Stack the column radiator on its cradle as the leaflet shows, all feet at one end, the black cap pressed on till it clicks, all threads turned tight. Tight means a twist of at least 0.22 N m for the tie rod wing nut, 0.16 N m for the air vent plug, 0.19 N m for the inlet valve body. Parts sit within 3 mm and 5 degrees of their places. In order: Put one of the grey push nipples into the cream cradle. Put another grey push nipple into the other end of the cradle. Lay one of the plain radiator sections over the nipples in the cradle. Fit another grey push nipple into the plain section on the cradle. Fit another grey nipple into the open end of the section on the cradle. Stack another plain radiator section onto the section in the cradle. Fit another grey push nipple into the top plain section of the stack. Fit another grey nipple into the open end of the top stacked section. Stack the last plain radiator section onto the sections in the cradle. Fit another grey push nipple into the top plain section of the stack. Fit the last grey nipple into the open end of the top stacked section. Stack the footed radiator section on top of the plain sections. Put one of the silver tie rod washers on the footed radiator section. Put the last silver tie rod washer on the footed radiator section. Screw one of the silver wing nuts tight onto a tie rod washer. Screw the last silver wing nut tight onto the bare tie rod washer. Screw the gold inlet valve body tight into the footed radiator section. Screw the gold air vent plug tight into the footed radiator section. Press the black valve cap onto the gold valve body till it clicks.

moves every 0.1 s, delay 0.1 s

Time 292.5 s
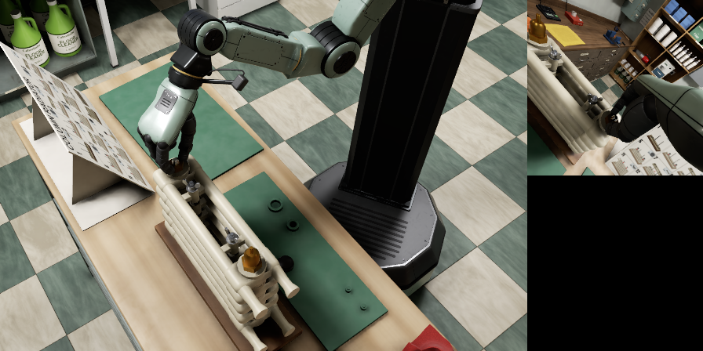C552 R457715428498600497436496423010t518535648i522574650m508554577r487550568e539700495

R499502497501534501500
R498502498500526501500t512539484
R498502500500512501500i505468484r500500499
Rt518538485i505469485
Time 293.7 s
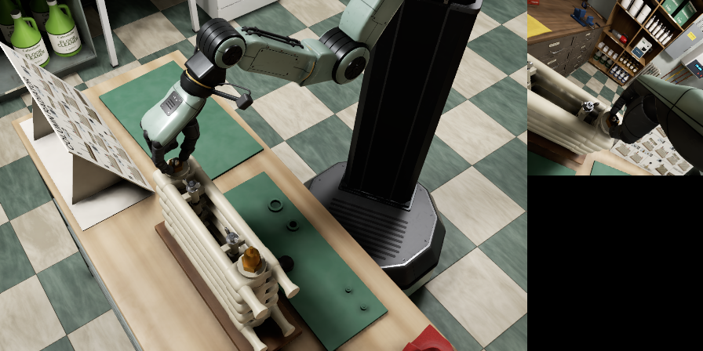C552 R458715427497600498417496444011t509534648i524574650m508554576r486552567e543702492

R507485491501503499500t500497499i500502499
R514486480501507499500t504495501i498506501m500499506r500498505
R519494474501508498500t507497501i497507501m500498509r501497508
R519502473501508498500t508499502m500498509r501498509
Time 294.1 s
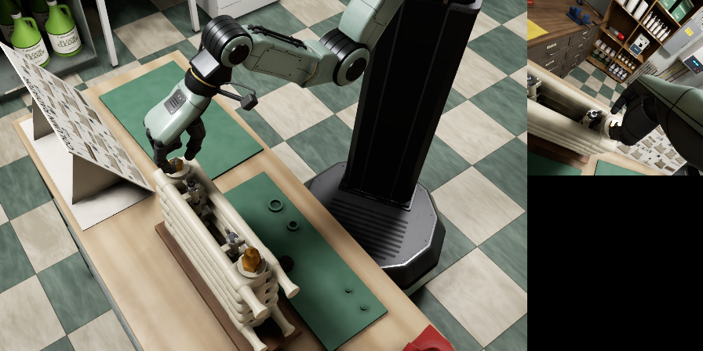C552 R463710420499600499413498451016t513531648i522578650m508553581r486549572e544699486

R513509480501506499500t506501501i499502500m499500507r500499507
R506513491i499501500m499500503
R502511498m500500503r500500503
Rt501500500m500500502
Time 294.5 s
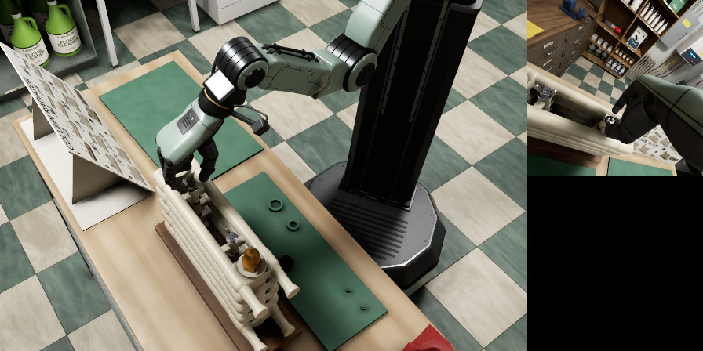C552 R467714415500600500410500456016t519532649i520580650m508552588r486548579e547700483

R500501500500500500500
Rt501503500i500499500
Rt500505500i500496500
Rt500505500
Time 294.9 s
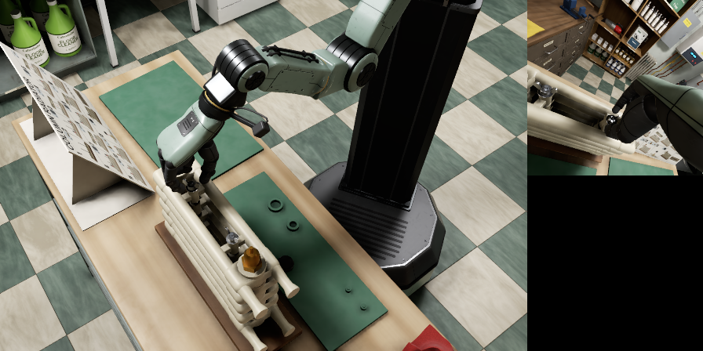C552 R467715415500600500410500456014t519533649i520580650m508552589r487549580e547700483

Rt500504500i500496500
Rt500501500i500499500
Rt501511497i502490497m500500499r500500498
Rt500501500i500499500m500500501r500499500
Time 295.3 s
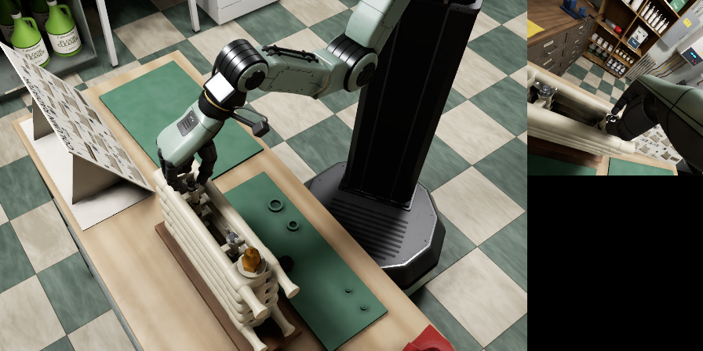C552 R467714415500600500410500456007t520538649i521576650m508552589r487549580e547700483

Rt500505499i500496499m500501500r500499500
Rt501512496i501490497m500500497r500501497
Rt502517494i503484495r500500496
Rt502514495i502488496m500500496
Rt502513496m500500496r500500497
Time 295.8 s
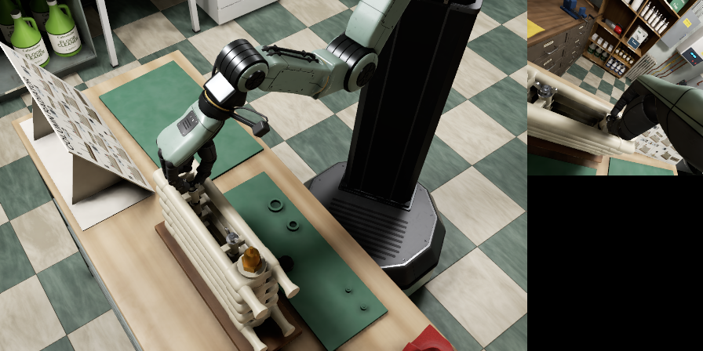C552 R467714415500600500410500456000t519543647i522570648m508552586r487548576e547700483

Rm500500496r500500497
Rt503511497i501491497m500500496r500500497
Rt503509497i501494498m500500496r500501497
R500501500500503500500t503507498i501496499m500500496r500501497
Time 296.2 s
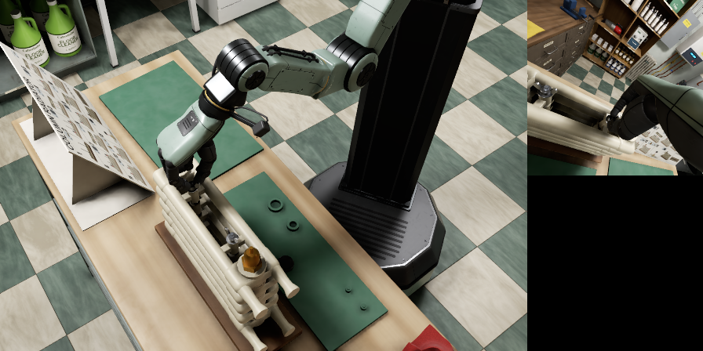C552 R467714415499600500410500456000t519543647i522569648m508553582r487548573e547700483

R499501499500514499500t502506498m500500497r500501497
R499501499500525499500t502507498i500496499m500501497r500501497
R499501498500530500500t503508498
R498501498501531500500
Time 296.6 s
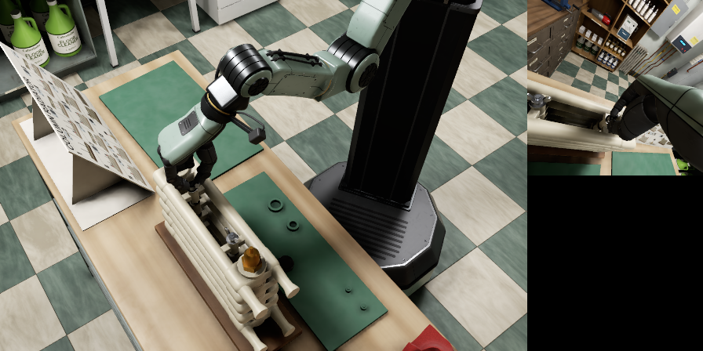C552 R466714415500600500403500474001t517542647i522570648m508553577r487550569e547698481

R498501498501531500500t505506499i500498500r500502500
R498501498501529500500t506505499i500499500m500500502r500501501
R498501499501518500500m500499503r500500502
Rt511506500i499499500r500499502
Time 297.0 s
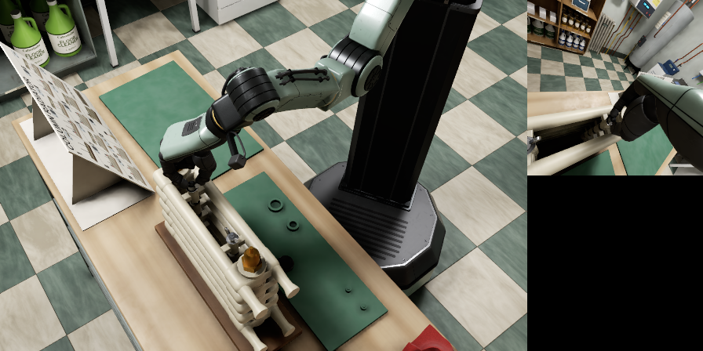C552 R466714414500600500402500518002t509540647i523569649m508554577r487551568e547693473

Rt512506500i499500500m500500501
Rt512505501i499501501
R499501500500505500500t512507500i499500500m500500502r500499502
R498501500500517500500i499499500m500500503r500499503
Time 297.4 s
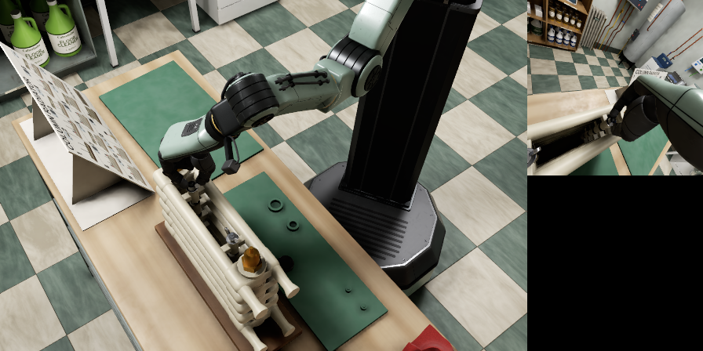C552 R466714414500600500403500523002t507539647i523568649m508553579r487550570e547692472

R497502499501529500500t513508500i499498500
R496502500501535500500t515509500m500500502
R496501501501533500500t518510500i499497499m500499500
R498501502501521500500i499497499m500500497r500501498
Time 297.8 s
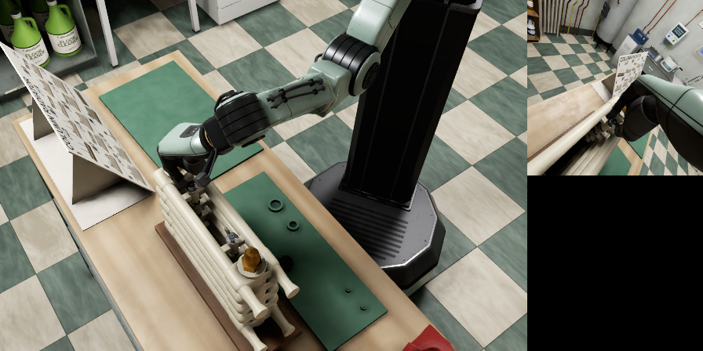C552 R465714414500600499420500559000t497540645i524565649m508553582r487550573e543685465

Rt524508502i499500500r500501497
Rt525506503i498503501
Rt525505503i498504501r499500500
R500501501500501499500t522505503i499505501m500500501r500500501
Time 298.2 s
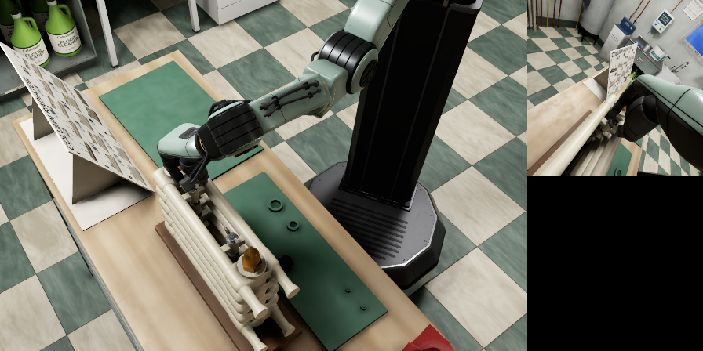C552 R464714414499600500426500567000t495540645i524564648m508553579r487550570e541680462

R501501501500496499500t524501503i498508501m500500504r500499503
R501501501500491500500t523495504i498514502m500500507r500499506
R501500501500488500500t521492503i497517502m500500507r500499507
R501500501500488500500t522491503i497518502m500500506r500499506
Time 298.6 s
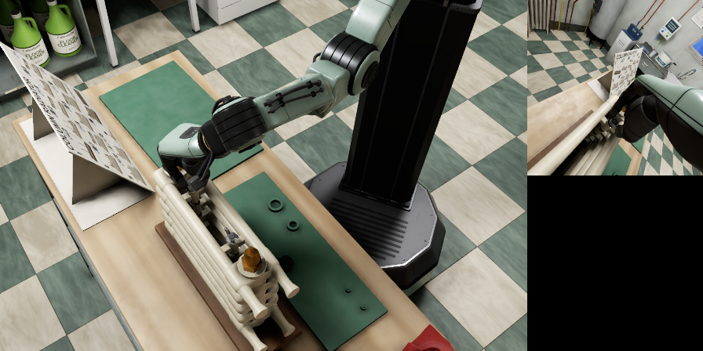C552 R465714414500600501419500558001t498539645i524566648m508553585r486549575e543683463

R500500500499488500500t523490504i496520503
R500499500499487500500t525489504i495522503
R500497501500486500500t528492503i494523503
R500497504500485500500t507499500i494517501
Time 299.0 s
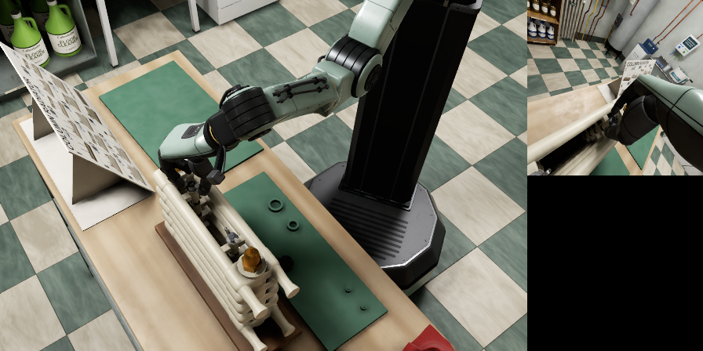C552 R466714413500600500408500540021t522528649i521583650m508553589r486548580e545688467

R501495503500483500500t496502500i498500500
R503494502500484500500t492503500i501492500
R504488500500491500500i501490500
R507484500500496500500t497495500i500500499
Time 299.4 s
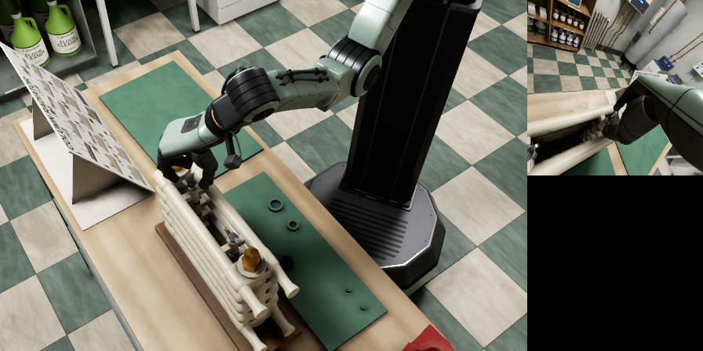C552 R466711415500600500402500518020t520530649i520585650m508553589r486548580e547693472

R518485502500495500500t499492500i500506500
R531491505500493501500
R541500506500490501500t500496500
R547510506500488501500
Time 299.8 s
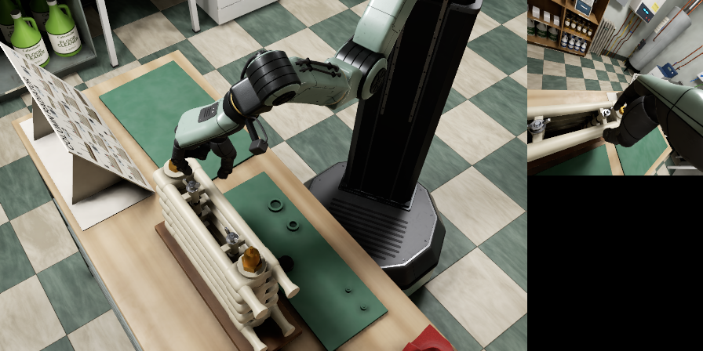C552 R476707416499600500400499509030t519523649i520590650m508553589r486548580e550696473

R547518505500487500500
R543525503500487500500
R537532499500486499500
R532538495500486499500
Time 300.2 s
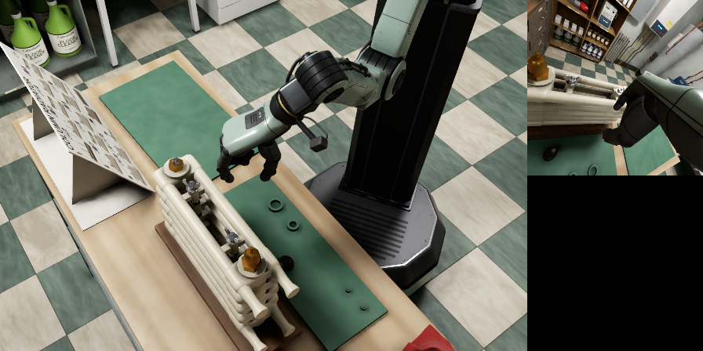C552 R495715418497600499401497489031t519522649i520590650m508553589r486548580e564707483

R526542491500486499500
R522544488500485499500
R518545485500485499500
R515545483500485499500
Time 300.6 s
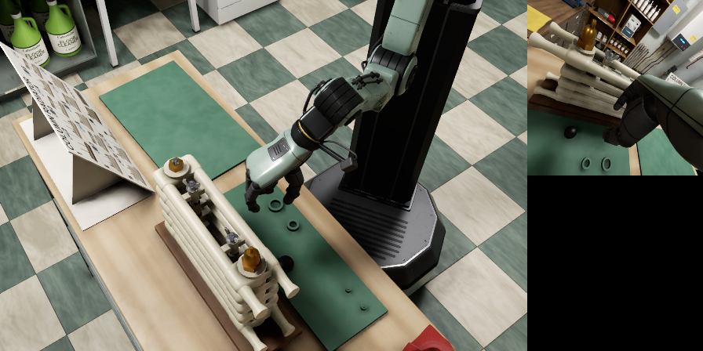C552 R506734414498600500405498467031t519522649i520590650m508553589r486548580e573713494

R513546482500485499500
R512545483500486499500
R510543486499488499500
R508538489499491500500
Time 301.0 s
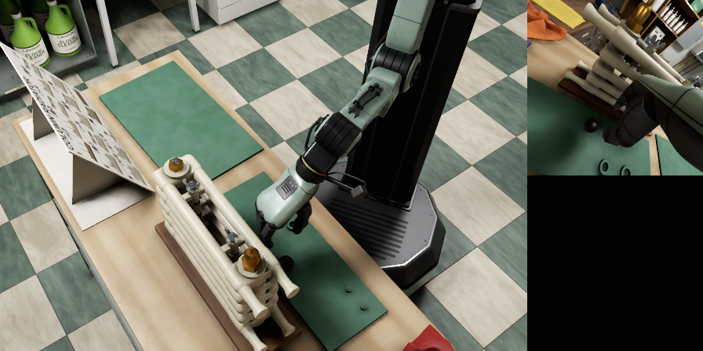C552 R512753406500600501415501448031t519522649i520590650m508553589r486548580e576715498

R504530494499495500500
R501521498
R500510500
hold
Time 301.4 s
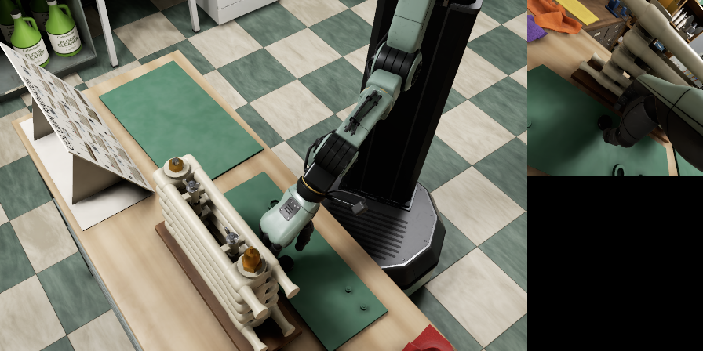C552 R514765404500600501418501442031t519522649i520590650m508553589r486548580e577716500

R500500500
hold
R500502500
R500509500
R499515500
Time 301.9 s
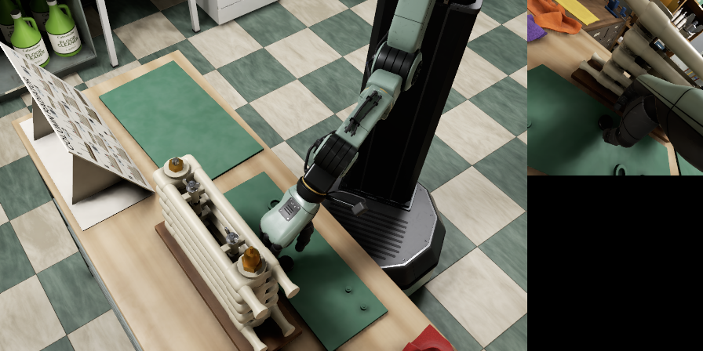C552 R514765404500600500418500443031t519522649i520590650m508553589r486548580e578716500

R499517501
R500514500t500503500i500497500
R501509500t500506500i500494500
R500504500t500506500i500494500
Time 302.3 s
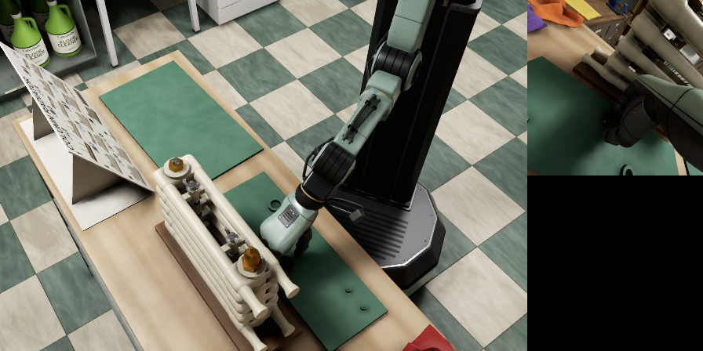C552 R514772404500600500418501443030t519522649i520590650m508553589r486548580e578716500

Rt500505500i500494500
Rt500504500i501493500
Rt500504500i501493500
Rt500501500i500497499
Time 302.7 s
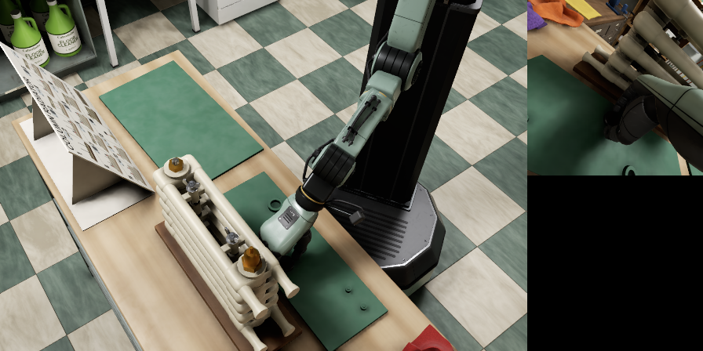C552 R514773404500600500418500443020t520529649i520584651m508553589r486548580e578716500

Rt500507499i501491498m500500499r500500499
Rt501514497i502484496m500500496r500500496
Rt501519495i503480495
R500500500m500500496r500500496
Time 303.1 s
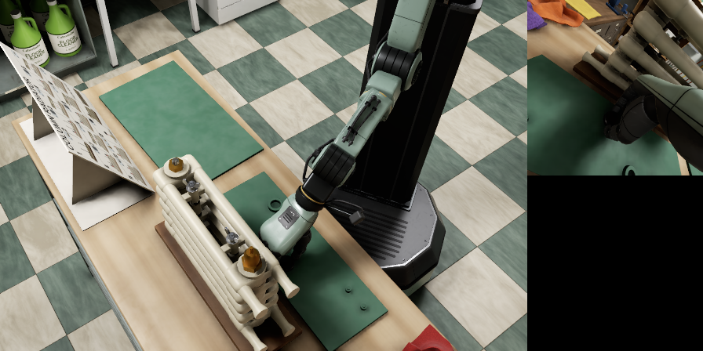C552 R514773404500600500418500443018t520530649i520581650m508553588r486549578e578716500

R500496500t501520495i503480495m500500496r500500497
R500491500i503480494m500500496r500500497
R500483500m500500496r500501497
R501474499
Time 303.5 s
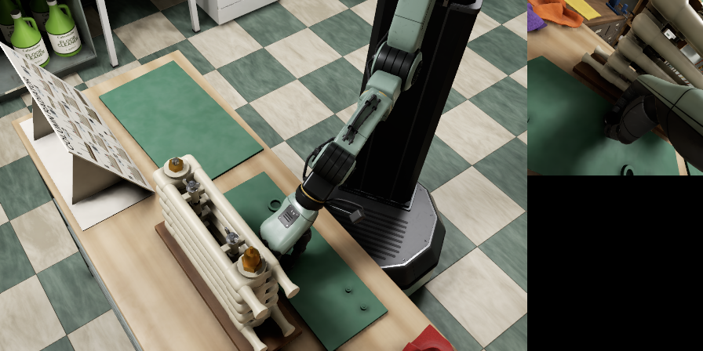C552 R514771404500600500418500443017t520531649i520580650m508553582r486549573e578716500

R501463498m500500496r500501497
R501454496
R501449495500500501500m500501497r500501497
R501447495
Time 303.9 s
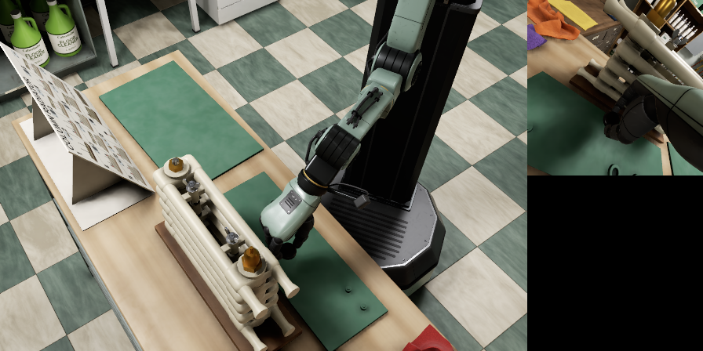C552 R514756403500600500418500443017t520530649i520579650m508553578r486550570e577716499

R501446495500500500500
R500446493m500500499r500501499
R496447490
R492447487
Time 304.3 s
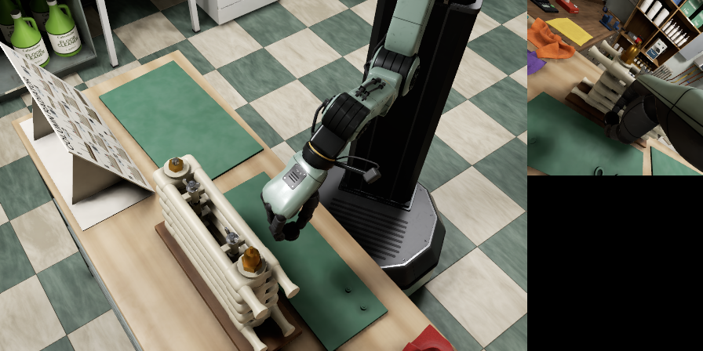C552 R514730401499600499418498443017t520530649i520579650m508554576r486551568e572711489

R488449485
R484452482500501500500
R481455479
R479458475501500500500
